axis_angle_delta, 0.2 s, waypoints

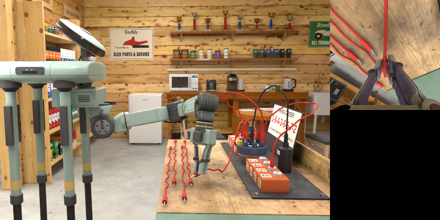R 658 -338 77, -12 -17 -98, 79 -61 1, 15. Base. Camera 563 -1468 432, -3 99 -12, 100 3 0

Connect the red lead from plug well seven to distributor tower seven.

position: 1.6 3.7 5.1; rotation: 0.38 -0.36 -0.86 17.0; gripper: 0.0
base: 0.0 0.0 0.0
